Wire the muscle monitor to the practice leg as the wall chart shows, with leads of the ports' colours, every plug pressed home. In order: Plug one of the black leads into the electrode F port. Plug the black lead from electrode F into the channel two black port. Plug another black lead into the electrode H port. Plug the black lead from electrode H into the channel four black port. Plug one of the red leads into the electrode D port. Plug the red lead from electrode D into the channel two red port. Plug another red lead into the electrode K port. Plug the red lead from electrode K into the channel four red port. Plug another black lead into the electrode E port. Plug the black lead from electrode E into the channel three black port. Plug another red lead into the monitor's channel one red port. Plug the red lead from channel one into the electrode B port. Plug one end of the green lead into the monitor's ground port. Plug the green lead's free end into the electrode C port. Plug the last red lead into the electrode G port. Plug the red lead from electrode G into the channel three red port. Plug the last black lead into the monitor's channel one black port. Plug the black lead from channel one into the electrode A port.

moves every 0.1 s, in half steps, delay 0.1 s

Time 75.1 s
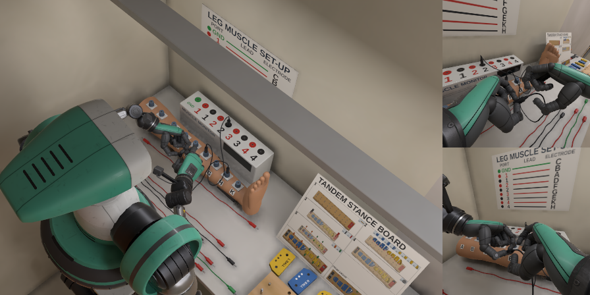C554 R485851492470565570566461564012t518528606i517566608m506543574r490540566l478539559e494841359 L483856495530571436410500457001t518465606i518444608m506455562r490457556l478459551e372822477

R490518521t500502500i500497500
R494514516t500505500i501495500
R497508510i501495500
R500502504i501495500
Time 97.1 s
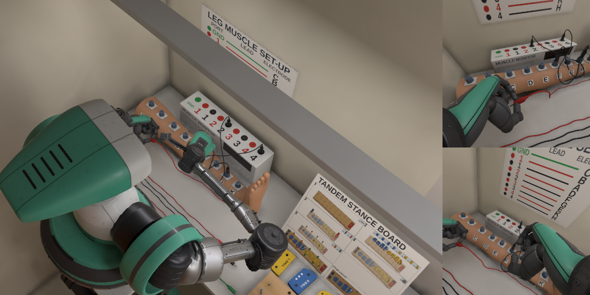C554 R493835491477592532551483585012t517528607i517566608m506543574r490541566l479539560e546800388 L457866518540584463434498425001t518465606i519444608m506455563r490458556l479459551e382837445

R465514507514470505500 L559448451475504469500e504502500
R477514508512478505500 L559452451473504469500e510504497
R485510507508486503500 L561452452473504469500e506502499
R494506503504492502500 L561460450475504471500e500500498
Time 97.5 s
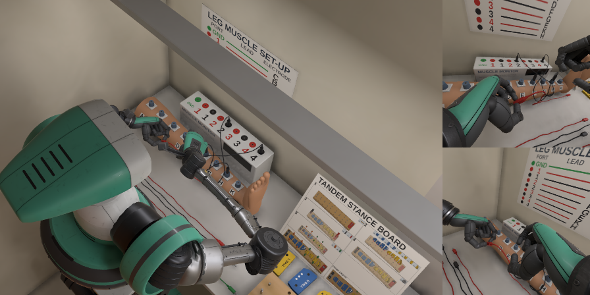C554 R486838493467588535533476591012t517528607i517566608m506543574r490541566l479539560e546801385 L469855507554566448432498427001t518465606i519444608m507455562r490457556l479459551e384838445

L557468451476504474500e494498499
L544478462482502478500e500500496
L529488475487502485500
L513496487
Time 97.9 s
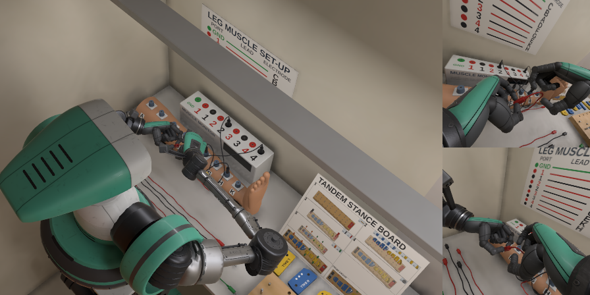C554 R485838493465587535530475592012t517528607i517566608m506543574r490541566l479539560e546802385 L481847498563546438430499429001t518465606i519444608m507455562r490457556l479459551e383838444

hold
hold
L500500500
hold
hold
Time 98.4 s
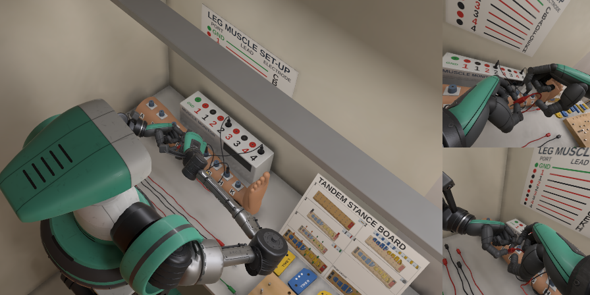C554 R485838493465587535530475592012t517528607i517566608m506543574r490541566l479539560e546802385 L483846496564542436429499429001t518465606i519444608m507455562r490457556l479459551e384838444

L500498498
L498498498
hold
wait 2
R500504502500502500500 Lt501492496i502509495
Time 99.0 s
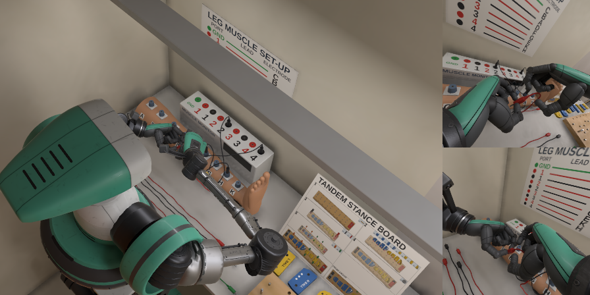C554 R485838493465587535530475592012t517528607i517566608m506543574r490541566l479539560e546802385 L483846496564542436429500429001t518465606i519444608m507455562r490457556l479459551e384838443

R499508506502504502500 Lt501491496
R497516512502504504500
R495520514502502504500
R493522513
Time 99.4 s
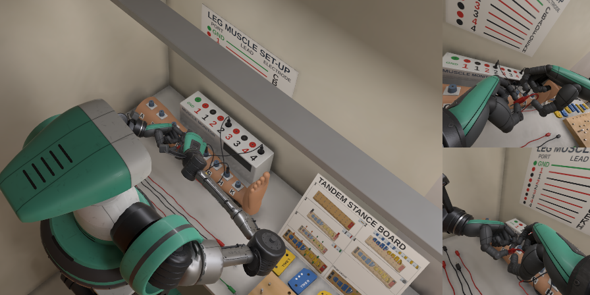C554 R484841495464586536533475591012t517528607i517566608m506543574r490541566l479539560e545804385 L483846496564543436429499429001t518465606i519444608m507455562r490457556l479459551e384838443

R491522509t500503500i500497500
R491518507t500505500i500495500e493506507
R494512503i501495500
Ri501495500
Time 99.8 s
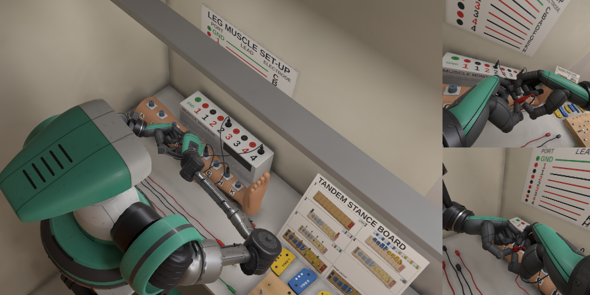C554 R483845497464586537533475591006t517531607i518562608m506543574r490541566l479539560e542806387 L483846496564543436429499429001t518465606i519444608m507455562r490457556l479459551e384838443

Rt500502500i501495500
Rt500497500i500495500
Ri500495500 Lt501493497i501507496
R500500502i500495500 Lt500498499i500502499
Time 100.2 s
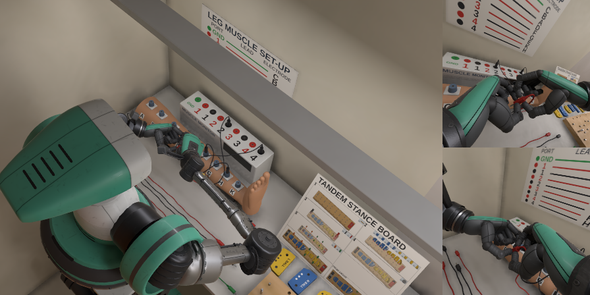C554 R483845497464586537533475591004t517531607i518558608m506543574r490541566l479539560e542806387 L482846496564542436429499429001t518465606i519444608m507455562r490457556l479459551e384838443

Ri501495500 L502496500t500501500i500499500
R498500500i501495500 Li500498500
Rt500501499i500499499 L500494502t500502500i500497500
Rt500505498i500496497m500500499r500500499l500500499 L491490509t500503500i500497500
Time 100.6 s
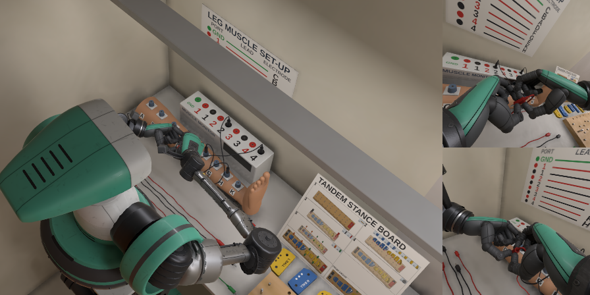C554 R483844497464586537533475591004t517530607i519554608m506543574r490541566l479539560e542806387 L483846496564542436429499429002t518467607i519443608m507455562r490457556l479459551e384838443

Rt501509497i501493496m500500497r500500497l500500497 L480486520t500506500i499492500m500500502r500501501l500501501
R500502500t501509497i502492496m500500497l501500497 L473486526t500506501i499491499m500501506r500501502l501502503
Rt501509496i502491495m500500497r500500497 L476488524t500502500m500502507r500502506l500502505
Ri502490494m500500497r500500497l501501497 L485490515i499498500m500501507r500501504
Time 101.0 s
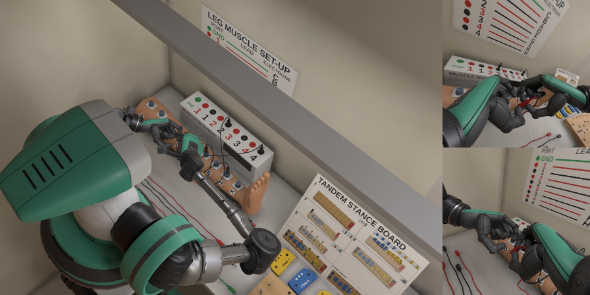C554 R483845497464586537533475591001t518533607i520555608m506543571r490541563l479539557e542806387 L479844499564542436430500429013t518473607i518434608m507456566r490458558l479460553e383838445

Ri501489494m500500497 Lm500500506r500501507
Rm500500497r500500497l500500498 Lr500501505l501500502
Rt501508495m500500497r500500497l500500498 Li500501500r500501503
Lr500500501l500500502
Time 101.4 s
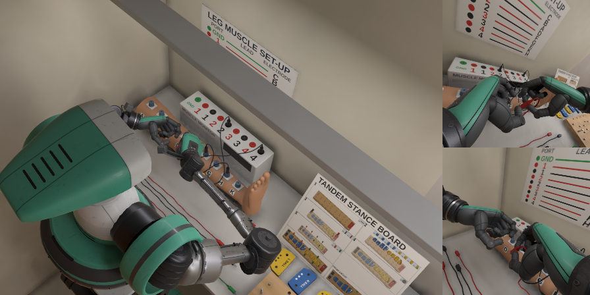C554 R483845497464586537533475591001t518533607i518555609m506544567r491541560l479539554e542806387 L478843501564543436429500429012t518472607i517434608m507457573r490460565l479461557e382837447

Rt500509495m500500497r499501498l500501498 Lm500500501r500500501l500500502
hold
L500500500
Rt501509495m500501499r500501499l500501499
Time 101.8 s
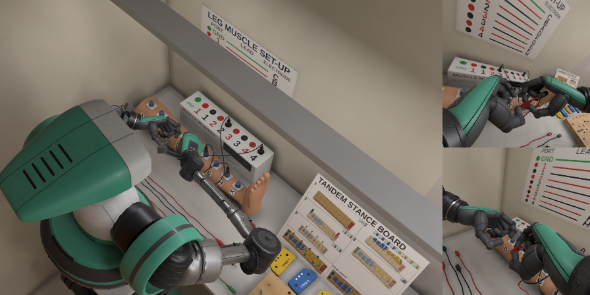C554 R483845497464586537533475591001t518534607i519555609m506544564r490541557l479540552e542806387 L478843501564542436429499429011t518472607i518434608m507457574r490460566l479461559e382837447

hold
hold
Rm500501499r500501499
hold
R500496502t501513493i503485491m500500501 L498502498
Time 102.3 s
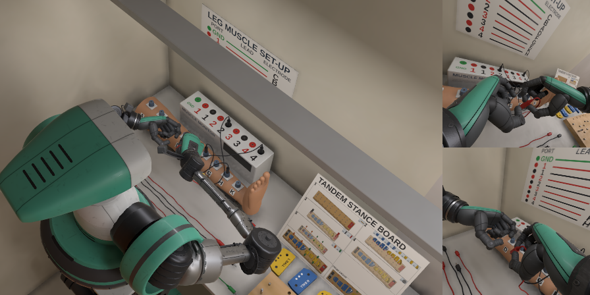C554 R483845497464586537533475591001t518534607i519555609m506545563r490542557l478541551e542806387 L478843501564542436429499429011t518472607i518434608m507457574r490460566l479461559e382837447

R503488508498498496500t502519488i505480485 L494508495
R506478525495494491500t502522486i505478483 L489518489
R507472549487488485500m500500499 L482536482
R507476573484484478500t503522486 L474550475
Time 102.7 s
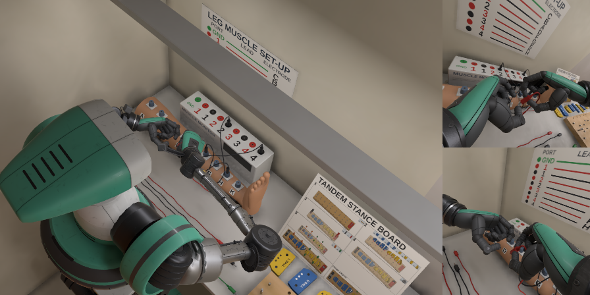C554 R483843499466587535531475592001t518534607i519555609m506545564r490543556l478541551e543803390 L476845500564543436429500429011t518472607i518434608m507457574r490460566l479461559e381837445

R507494589480480474500 L471556471e477490464
R505516595481480472500 L472550473e466486477
R505540589481480472500 L480538480e473488487
R505554577483482472500e418494578 L487522489
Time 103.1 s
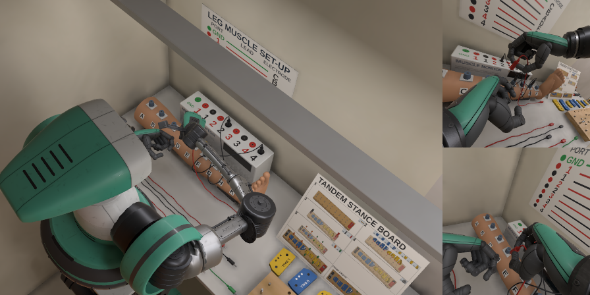C554 R485842515477595519515484598001t518534607i519555609m506545563r490543556l478541551e537790409 L471855494564542436430499429011t518472607i518434608m507457574r490460566l479461559e377835438

R506560559486484477500e418518556 L495510493
R504558539490488483500e430530535
R504544518495494489500e456526518
R502528504498498496500e480522504
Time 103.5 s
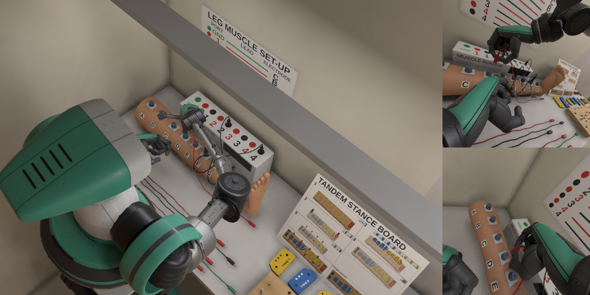C554 R487853528491599507502494600001t518534607i519555609m506545563r490543556l478541551e521791422 L469858493564542436430500429011t518472607i518434608m507457574r490460566l479461559e375834437

R502510500500500498500e492512499
R500504498
hold
hold
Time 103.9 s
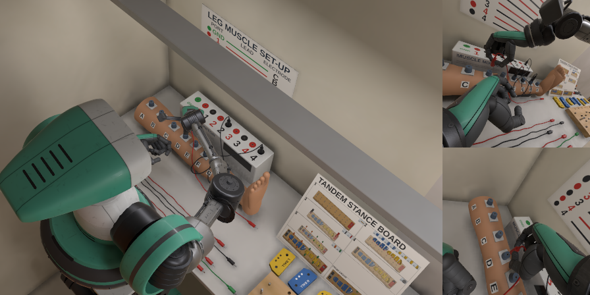C554 R487856528493600505500495600001t518534607i519555609m506545563r490543556l478541551e518794422 L470858493564543436429500429011t518472607i518434608m507457574r490460566l479461559e375834437

hold
hold
hold
R500506500502500504500t503524484i506476481
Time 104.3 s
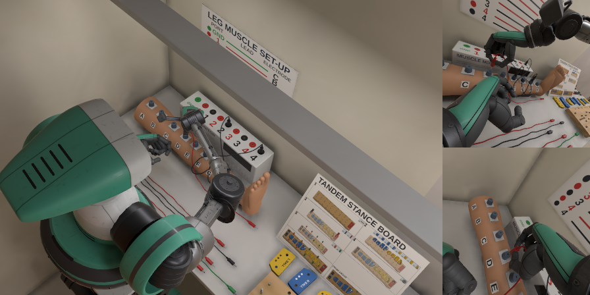C554 R487856528493600506500495600001t518534607i519555609m506545563r490543556l478541551e518794422 L470858493564542436429499429011t518472607i518434608m507457574r490460566l479461559e375834437

R500514500501500506500t503525483i506476480
R502516502501500506500i506475480
R502510504i506475479
R502506502
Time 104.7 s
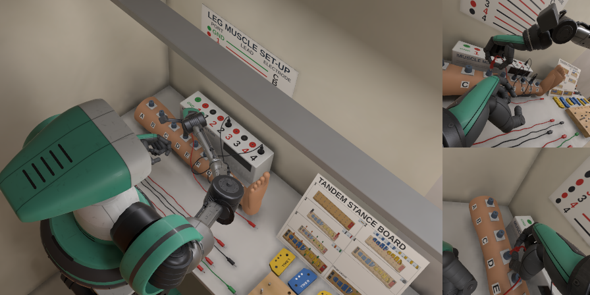C554 R487859529490599506501494600001t518534607i519555610m506545563r490543556l478541551e518796422 L470858493564542436429500429011t518472607i518434608m507457574r490460566l479461559e375834437

R500506502
R500508500
R500508500
R500512500
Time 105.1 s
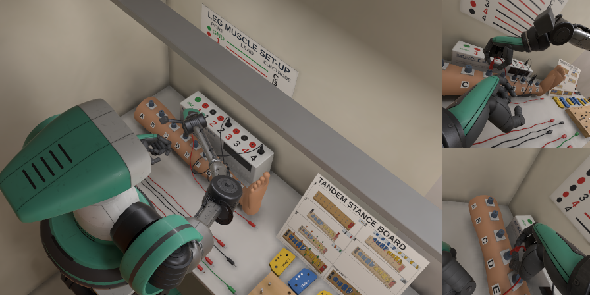C554 R487860529490599507501493600001t518534607i519555610m506545563r490543556l478541551e517796422 L470858493564542436429500429011t518472607i518434608m507457574r490460566l479461559e375834437

R500514500
hold
R500508500
hold
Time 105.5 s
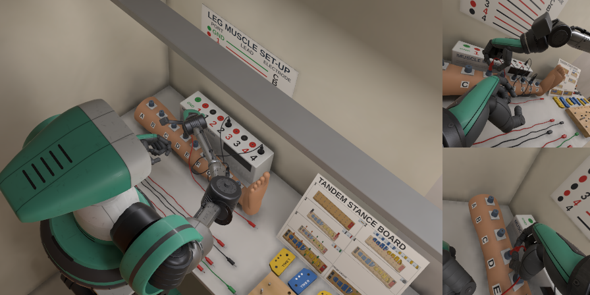C554 R487861529490599507501493600001t518534607i519555610m506545563r490543556l478541551e516797422 L470858492564542436429500429011t518472607i518434608m507457574r490460566l479461559e375834437

hold
R500514498
R500522498
R500530498
R500534500
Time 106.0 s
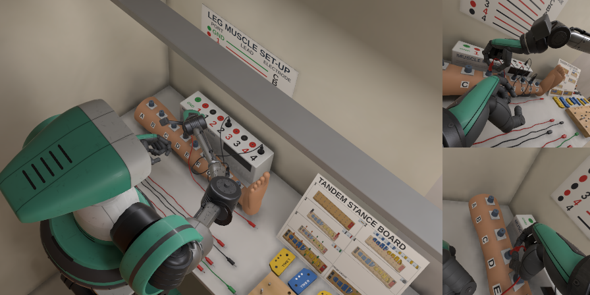C554 R487862529490599507501493600001t518534607i519555610m506545563r490543556l478541551e516797422 L470858492564543436429500429011t518472607i518434608m507457574r490460566l479461559e375834437

R500528500
hold
R500518500
R500510500
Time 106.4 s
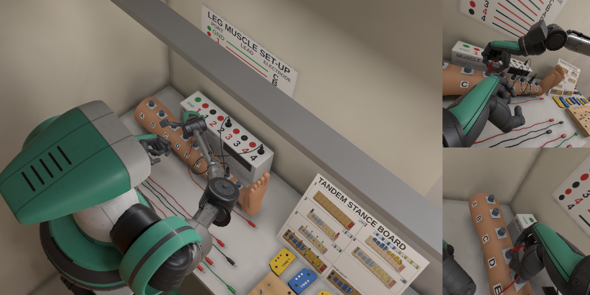C554 R487863529490599508501492600001t518534607i519555609m506545563r490543556l478541551e515798422 L469858492564543436429500429011t518472607i518434608m507457574r490460566l479461559e375834437

hold
R500510500
hold
hold
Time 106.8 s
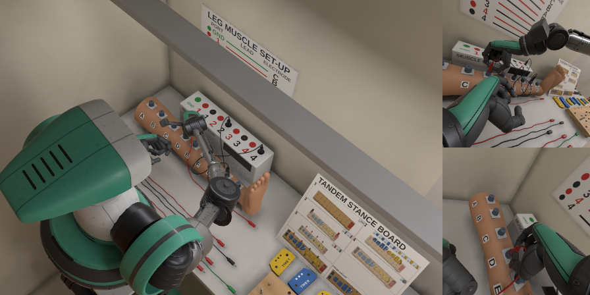C554 R487863529490599507501493600001t518534607i519555609m506545563r490543556l478541551e515798422 L470858492564543436429500429011t518472607i518434608m507457574r490460566l479461559e375834437

R500508500i506475480
Rt502519488i504482486m500500503r500499502l500500501
R500506500t501506496i501497495m500499506r500499504l501498505
Rt500496500i499509498m500497508r500500506
R500496500t500493501i499511498m500500505r500499504l501498506
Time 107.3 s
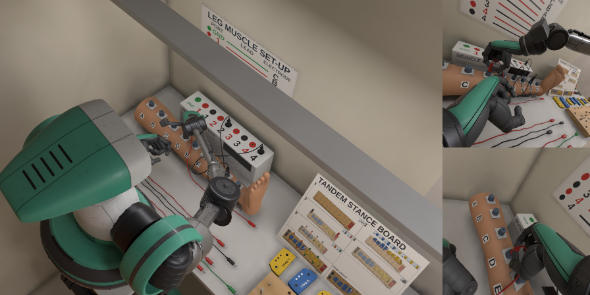C554 R487863529490599507501493600001t518534607i519555609m506544566r490542558l478541553e515798422 L470858492564543436429500429011t518472607i518434608m507457574r490460566l479461559e375834437

R500480500t499492502i498511500m500500502
R501458494t500497500i499504501m500501504r500500502l500500502
R506444484r500500502l500500501e539474490
R514442463t500501499
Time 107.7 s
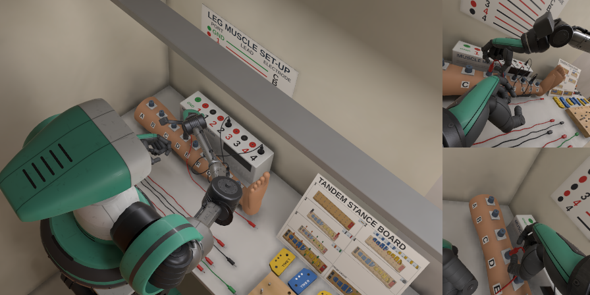C554 R487860528490599506501494600013t517527607i517567608m506543571r490541563l479539559e518797421 L469858493564542436430499429011t518472607i518434608m507457574r490460566l479461559e375834437

R526452442500502500500i500499500r500500502l500500501
R536470421500504502500r500500502
R541484410498506502500r500499501
R544494402498508502500r500499501e572500419
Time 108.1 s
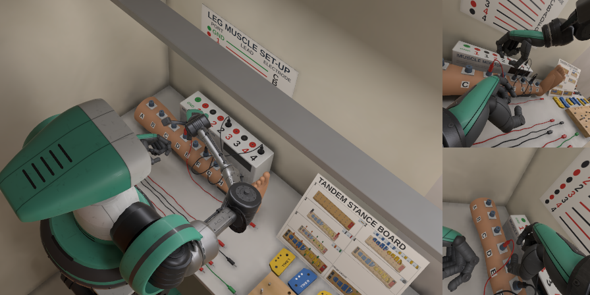C554 R492850518490599508502492600012t517528606i517566608m507544574r490541565l479539560e531793413 L469858493564542436429500429011t518472607i518434608m507457574r490460566l479461559e375834437

R544496402498510502500e564498416
R546498402498514504500e557500411
R546500402498516504500e549502408
R546502402500518504500e541502406
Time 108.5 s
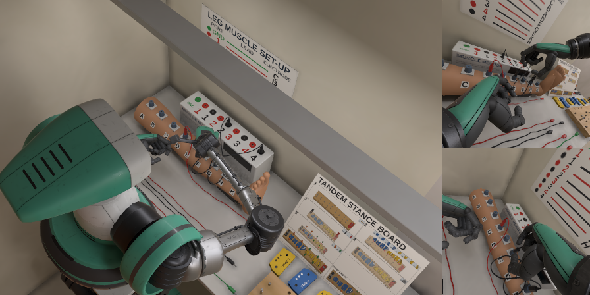C554 R500849498489599508510493599012t517528606i517566608m507544574r490540566l479539560e545794395 L470858493564542436429500429011t518472607i518434608m507457574r490460566l479461559e375834437

R544504402500520504500
R544504402497522506500
R544502402497524506500
R543504408497526506500
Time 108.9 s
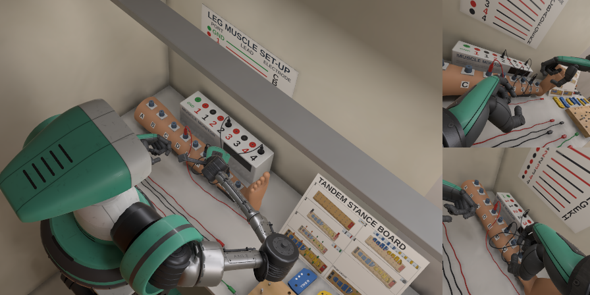C554 R509849479488599510524493597012t517528606i517566608m507544574r490540566l479539560e552794376 L470858493564542436429500429011t518472607i518434608m507457574r490460566l479461559e375835437

R538504415498526504500e509488412
R530504437498520504500
R518502460500512502500
R508504481
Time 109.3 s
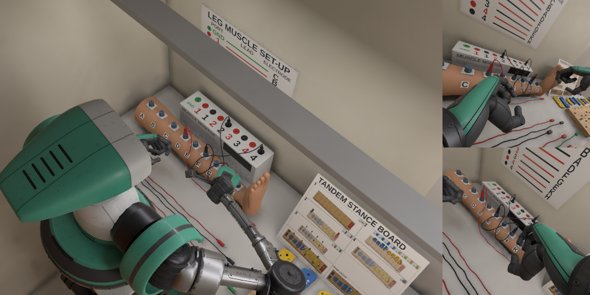C554 R517849462487598512540494591012t517528606i517566608m507544574r490540566l479539560e554793358 L470858492564542436429500429011t518472607i518434608m507457574r490460566l479461559e375834437

R503502494498502500500
hold
hold
R503506488500502500500
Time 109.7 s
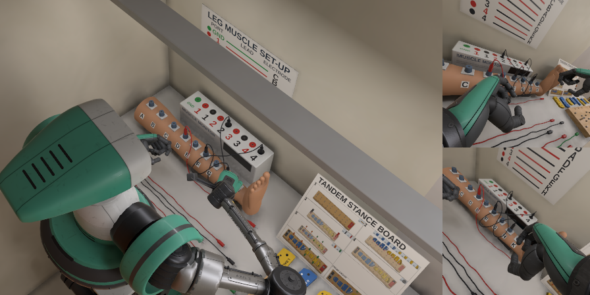C554 R518850460486598512542495590012t517528606i517566608m507544574r490540566l479539560e553792356 L470858493564542436429499429011t518472607i518434608m507457574r490460566l479461559e375834437

R506514475500506500500
R515530453500512502500
R522544438500516502500
R529558428498518502500
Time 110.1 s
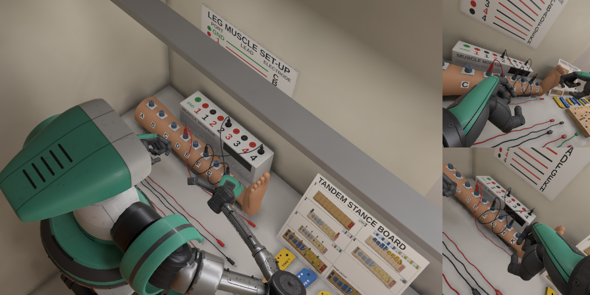C554 R519853455487598512546495589012t517528606i517566608m507544574r490540566l479539560e553793351 L470858493564542436429499429011t518472607i518434608m507457574r490460566l479461559e375834437

R533566429498520502500
R540572438498520502500
R547574448498520502500
R555576467498520502500e493506487
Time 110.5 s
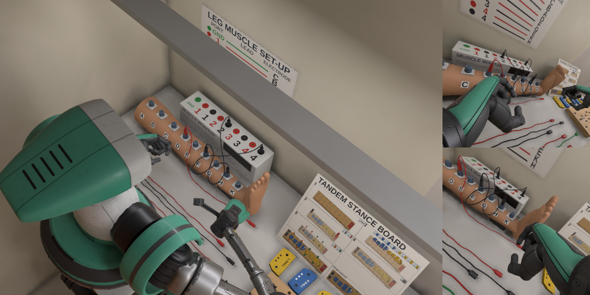C554 R526866441487598513558497582012t517528606i517566608m507544574r490540566l479539560e549793338 L470858492564542436429500429011t518472607i518434608m507457574r490460566l479461559e375834437

R559578488500522502500
R561574514500522502500
R559568536498520502500
R557554554498520502500
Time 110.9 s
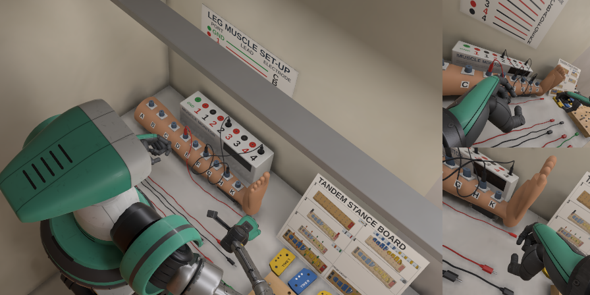C554 R538882437487598514569498572012t517528606i517566608m507544574r490540566l479539560e548797339 L470858493564543436429500429011t518472607i518434608m507457574r490460566l479461559e375835437

R549544559498518502500
R535530550500514500500
R523518534500510498500
R511508515
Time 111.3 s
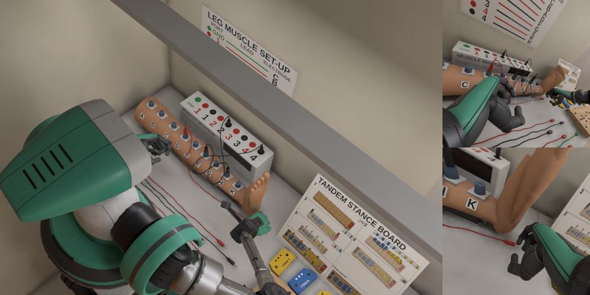C554 R548891448487598515577501563012t517528606i517566608m507544574r490540566l479539560e547804350 L470858493564543436430499429011t518472607i518434608m507457574r490460566l479461559e375835437

R502502504500502500500
hold
hold
R504506500e502496504
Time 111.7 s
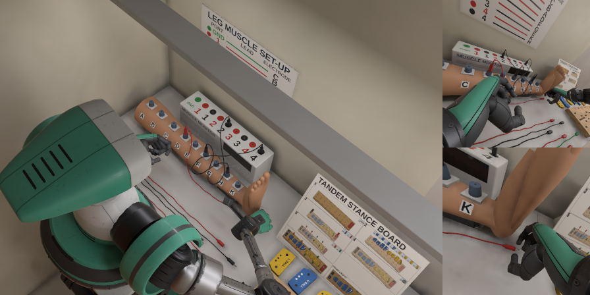C554 R549892450488598515579500561012t517528606i517566608m507544574r490540566l479539560e547806352 L470858493564542436429500429011t518472607i518434608m507457574r490460566l479461559e375835437

R508514501
R510522503
R508528505500502500500
R505526509
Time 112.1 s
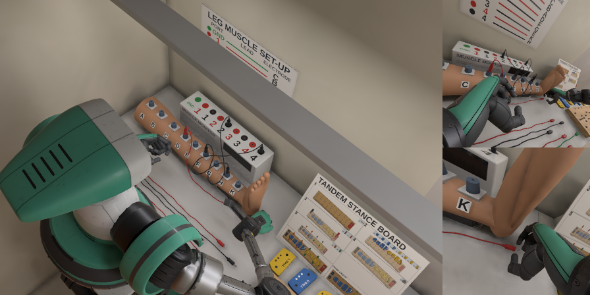C554 R551895450488598515579500562012t517528606i517566608m507544574r490540566l479539560e547806354 L470858493564542436430499429011t518472607i518434608m507457574r490460566l479461559e375834437

R501520510t500503500i500497500
R501512508t500505500i501495500
R500506504i501495500
R502502500i501495500
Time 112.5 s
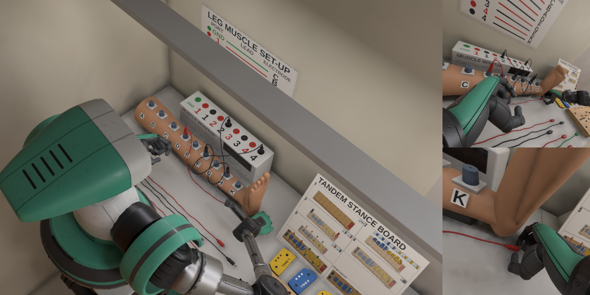C554 R551899452488598515579500561008t517530607i518563608m507544574r490540566l479539560e545809356 L470858493564542436430500429011t518472607i518434608m507457574r490460566l479461559e375834437

Rt500502500i500495500
R500500500i500495500
Rt500499499i500499499
Rt501501498i501498498m500500499r500500499l500500499
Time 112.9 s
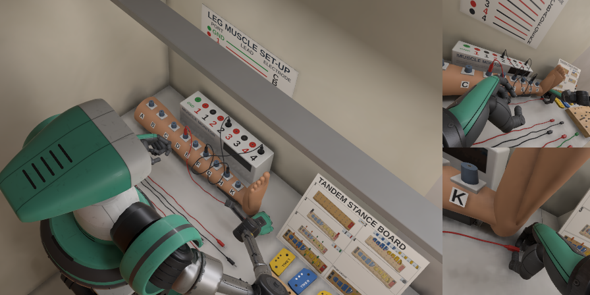C554 R551900452488598515579500561003t517533607i518558609m507544574r490540566l479539560e545809356 L470858493564542436429500429011t518472607i518434608m507457574r490460566l479461559e375834437

Rt501504498i501496497m500500497r500500497l501500497
R500496498t501505498i501495498
R498492496m500500497r500500497l501501497 L502498498
R499486492t500506498i501494498m500500497r500500497l501500497 L509494493
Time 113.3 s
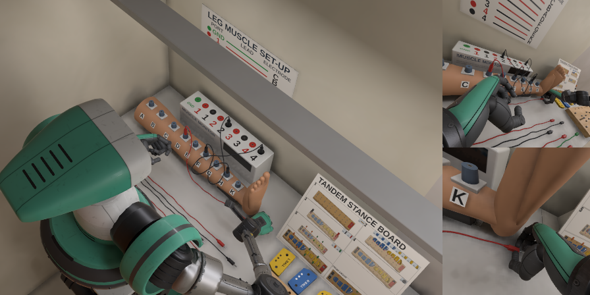C554 R551900452488598515579500561002t518534606i519557607m507544572r490540564l479539557e545809356 L470858493564542436429499429011t518472607i518434608m507457574r490460566l479461559e375834437

R495480487502500500500m500500497r500500497l500500498 L518488484502502500500
R484466480508498505500i501494497m500500497r500500497l500500498 L535476467506504501500
R466454473513496511500i501494497m500500497r500500497l500500498 L551466453512506499500
R447442469520496520500t501507497m500500497l500501498 L562462442518508500500
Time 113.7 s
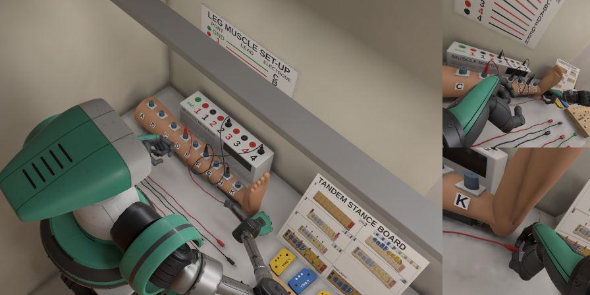C554 R550895450487598517579500561001t518534606i519556608m507544568r491540560l479539554e546807352 L473856489563544436429501430011t518472607i518434608m507457574r490460566l479461559e376834436

R434432472526494525500e502464434 L564464440522512500500
R428426481528494525500m500500497r499501498l500501499e500466442 L562468442526514501500
R424424497528494525500 L555472449530516501500
R423426511528494527500 L551478455532516499500
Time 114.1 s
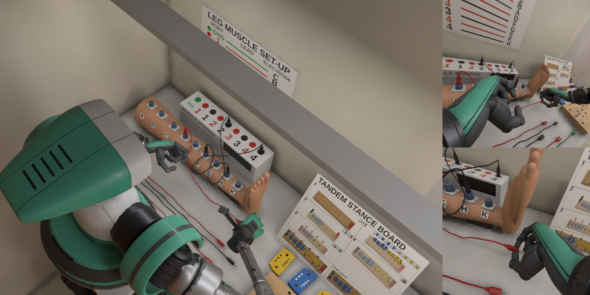C554 R537882445473591532577500564000t518534606i519556608m507544565r490540558l479540552e546800339 L486849477558553438423510437011t518472607i518434608m507457574r490460566l479461559e378836436

R422428519528492527500t500506497m500501499r500502499l500501499 L546486458532518499500
R423432527528492527500 L542492460530518501500
R424436535528494525500 L538498463530516501500
R428444541528494525500 L533504467530516501500
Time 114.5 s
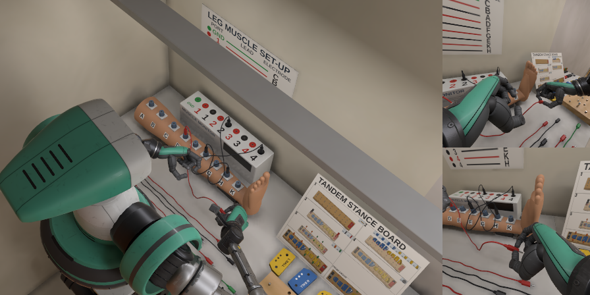C554 R521867449456577546574501568001t518534606i519556608m507545563r490542556l478541551e545799333 L495846469551566445416523450011t518472607i518434608m507457574r490460566l479461559e381837439

R431454544526494523500e488534515 L529508473526514501500
R446470537520496518500 L520508482520510500500
R465484527513498511500 L511506489512506499500
R485494513 L505504494506504499500
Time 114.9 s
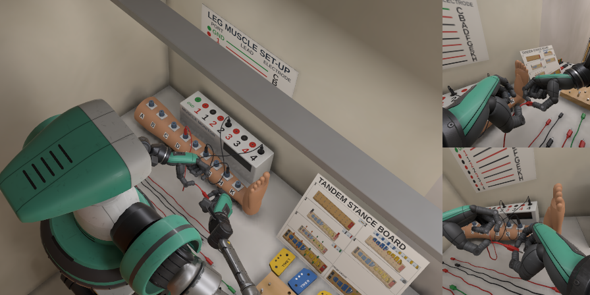C554 R506857457444560556571500571001t518534606i519556608m507545563r490542556l478541551e542805336 L501848463546576453412531464011t518472607i518434608m507457574r490460566l479461559e384838442

L500502498502502500500
R500500500502500500500 L500500500
hold
hold
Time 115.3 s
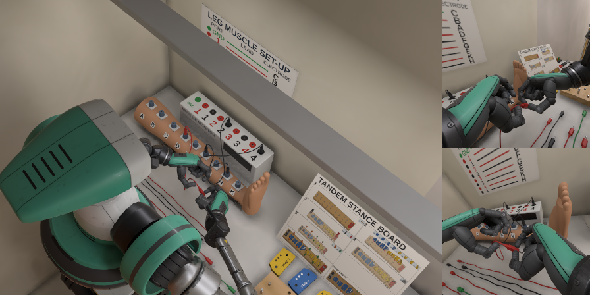C554 R504856459442558558571500571001t518535606i519556608m507545563r490542556l478541551e541807336 L501849463545577455411532466012t518472607i518434608m507457574r490460566l479461559e384838442

hold
Rt500507496i501492496r500501500 L498502496498496496500e498498478
Rt500508496 L499506492495490491500e489496467
Rt500509496i501491495 L499512486493486485500e475490469
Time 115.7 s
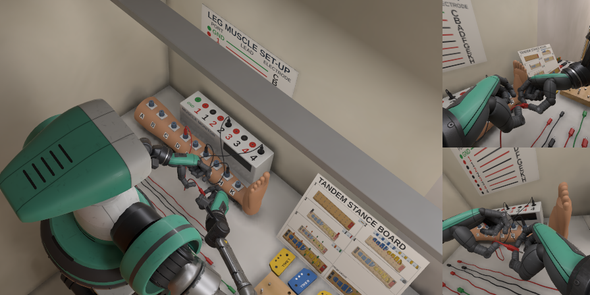C554 R504856459442557558571499571001t518535606i519556608m507545563r490542556l478541551e541807336 L501849463546576455412533465012t518472607i518434608m507457574r490460566l479461559e384838441

Rt501509496 L502518484491486485500e468488483
L508520485493490489500e481492488
L513520487t500497500i500503500
L513516487500498498500t500495500i501505500
